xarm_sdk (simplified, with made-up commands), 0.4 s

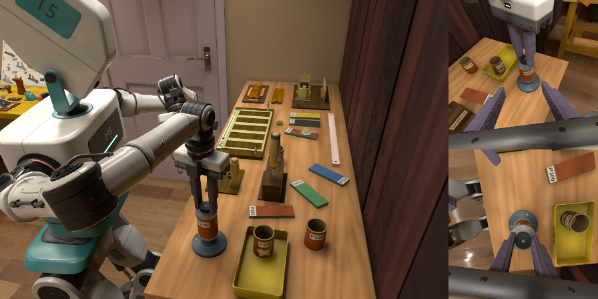R 424 -121 144, 0 0 -100, 92 -40 0, 33. L 380 1 186, 33 -67 -67, -90 -44 0, 76. Base. Camera 537 -739 705, -8 84 -53, 100 7 -4
right.set_servo_cartesian([423.9, -120.9, 143.9, 179.9, -0.1, 66.3])
right.set_gripper_position(218)
left.set_servo_cartesian([379.6, 1.4, 185.7, -179.7, -48.2, -64.3])
left.set_gripper_position(506)
base.move(0.0, 0.0, 0.0)

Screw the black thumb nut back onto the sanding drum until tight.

right.set_servo_cartesian([422.9, -122.0, 142.9, 180.0, 0.0, 17.9])
right.set_gripper_position(192)
left.set_servo_cartesian([379.5, 1.1, 185.6, -179.6, -48.2, -64.4])
base.move(-0.2, 0.0, 0.0)
